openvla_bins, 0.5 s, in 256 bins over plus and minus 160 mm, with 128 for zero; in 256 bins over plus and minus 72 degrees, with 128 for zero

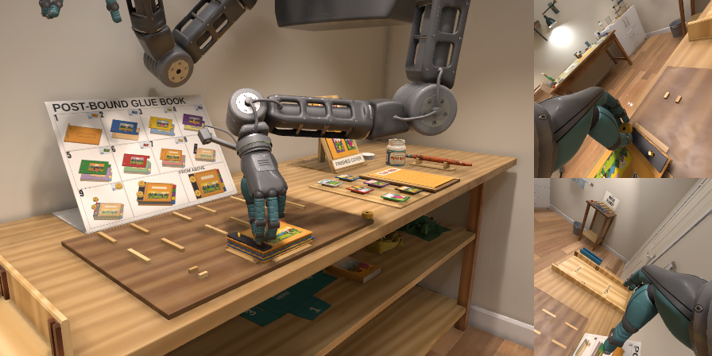R -330 -300 781, 0 97 24, -69 17 -71, 96, tips 15 -12 123, 21 106 124, 4 106 125, -13 107 122. L -13 94 747, 1 97 26, -37 -23 90, 18, tips 15 -31 124, 23 -64 125, 6 -63 125, -10 -43 56. Base. Camera 333, 0 -97 -24

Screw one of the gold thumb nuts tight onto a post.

128 128 128 128 128 128 255 128 128 128 128 128 128 128 128 128 128 128 128 128 130 129 128 132 129 8 128 128 128 128 128 128 128 128 128 128 128 128 128 128 128
